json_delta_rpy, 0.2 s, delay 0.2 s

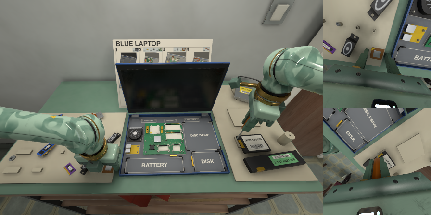R 414 -276 138, 0 0 -100, 94 -35 0, 17. L 332 178 18, 0 0 -100, -5 -100 0, 47. Base. Head -1 47. Camera 152 -1 508, 68 -1 -73, -1 -100 0

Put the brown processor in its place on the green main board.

{"right": {"grip": 0.13}, "left": {"position": {"x": -0.2, "y": -0.3, "z": 0.0}, "rotation": {"roll": -0.1, "pitch": -0.2, "yaw": 0.0}, "grip": 0.07}}
